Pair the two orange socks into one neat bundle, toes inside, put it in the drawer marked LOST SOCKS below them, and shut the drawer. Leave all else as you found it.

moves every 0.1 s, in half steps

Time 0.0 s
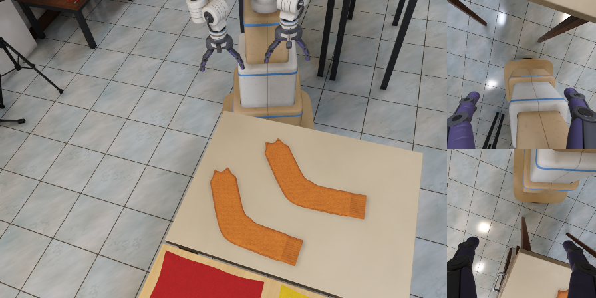C554 R477747518500600500600500497126t500426646i500574647e462690579 L535746523500600500400500503126t500575646i500426647e582689572

R500498502t500501500i500499500 L500498502t500499500i500501500
Rt500512500i500488500 Lt500488500i500512500
hold
Rt500511499i500489499 Lt500489500i500511500
Rt500507499i500490499 Lt500493500i500511500
Rt500506500i500489500 Lt500494500i500511500
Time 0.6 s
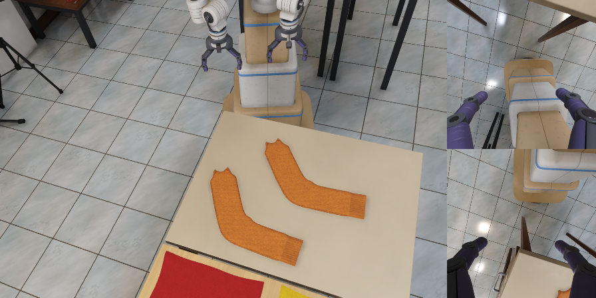C554 R477747518500600500600500497103t500440646i500559647e462690579 L535746523500600500400500503104t500561646i500440647e582689572

Rt500505500i500488500 Lt500495500i500511500
Rt500506500i500488500 Lt500494500i500511500
Rt500507500i500488500 Lt500493500i500511500
Rt500508500i500488500 Lt500492500i500511500
Rt500508500i500488500 Lt500492500i500511500
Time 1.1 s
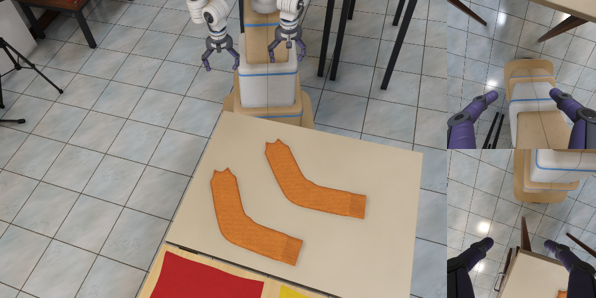C554 R477747518500600500600500497075t500450646i500541647e462690579 L535746523500600500400500503077t500550646i500457647e582689572

Rt500508500i500488500 Lt500492500i500512500
Rt500508500i500489500 Lt500492500i500512500
Rt500508500i500495500 Lt500492500i500505500
Rt500511500i500496500 Lt500489500i500506500
Rt500512500 Lt500488500
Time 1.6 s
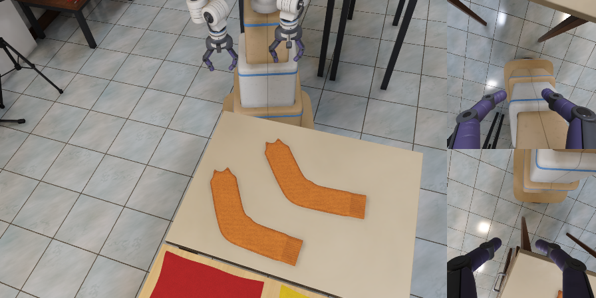C554 R477747518500600500600500497050t500463646i500529647e462690579 L535746523500600500400500503052t500538647i500470647e582689572

Rt500503500i500494499 Lt500497499i500507498
Rt500512497i500478493 Lt500487496i500522493
Rt500505499i500494499 Lt500494498i500507498
Rt500515496i500485495 Lt500487497i500514496
Rt500498502i500512504 Lt500503502i500488503
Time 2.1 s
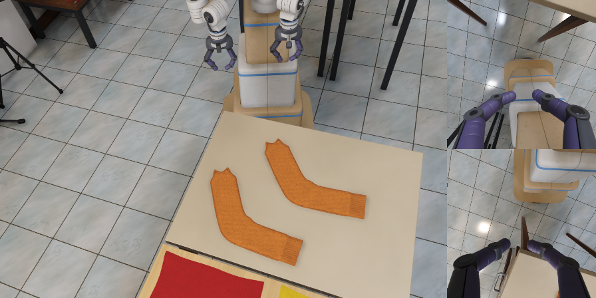C554 R477747518500600500600500497023t500476644i500516644e462690579 L535746523500600500400500503023t500523644i500485643e582689572

Rt500496502i500511503
hold
hold
Li500498501
R500496502
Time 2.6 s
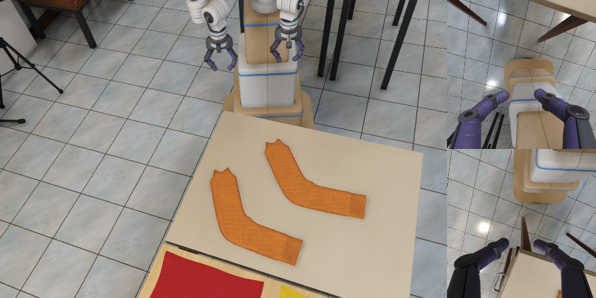C554 R477747518500600500600500497037t500473646i500526647e462690579 L535746523500600500400500503038t500528646i500473646e582689572

R501494504 L501496504
hold
hold
hold
L500496502
L500496498498504500500
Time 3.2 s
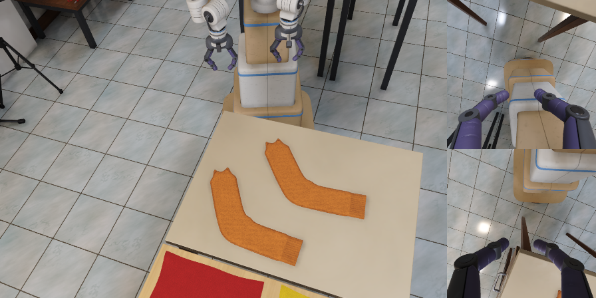C554 R477746518500600500600500497037t500473646i500526647e462690580 L535745523500600500400500503038t500528646i500473647e582689572

L496494491496510501500
L491492480492520500500
L485488471487532499500
L478486460483544498500
L469480450479556497500
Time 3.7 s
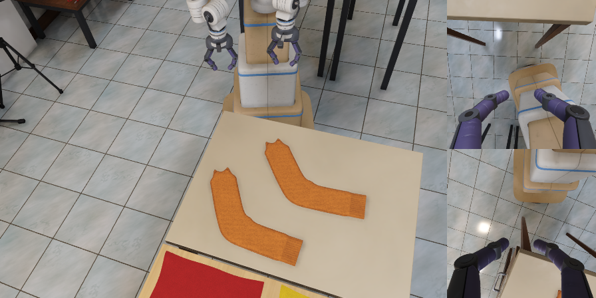C554 R477746518500600500600500497037t500473646i500526647e462690580 L531743515500599490405503530038t500528646i500473647e581688568

L466476442474566494500
L460470436471576491500
L454466429468586485500e491482453
L449460424464594480500e488478449
L446454422459600475500e491474447
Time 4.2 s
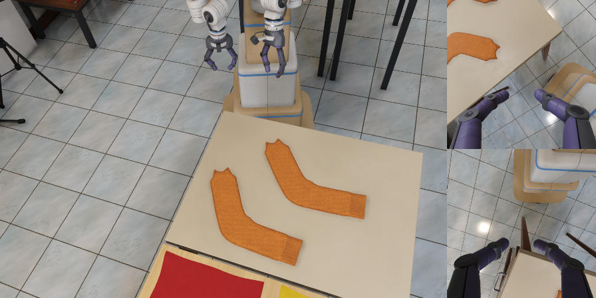C554 R477747518500600500600500497037t500473646i500526647e462690580 L521736498496594467444525579038t500528646i500473647e579684556

L442448423457606467500e493470444
L438444422453614458500e492464440
L437444427451616450500e492460440
L438442431449616442500e492454440
L440438432447620433500e491448438
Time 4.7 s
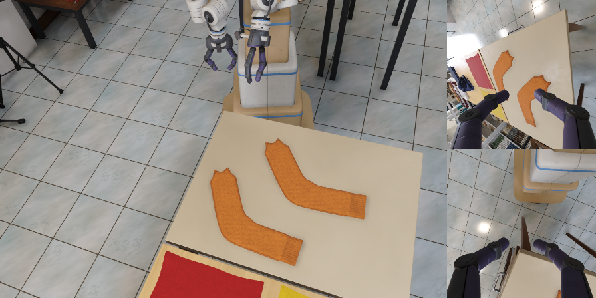C554 R477747518500600500600500497037t500473646i500526647e462690580 L503721475481576438556560557038t500528646i500473647e576674541

L448440437445616427500e492444442
L454442439441616419500e493438444
L463444441440612414500e491434447
L474446443439606408500e492432450
L485446440438604404500e491428453
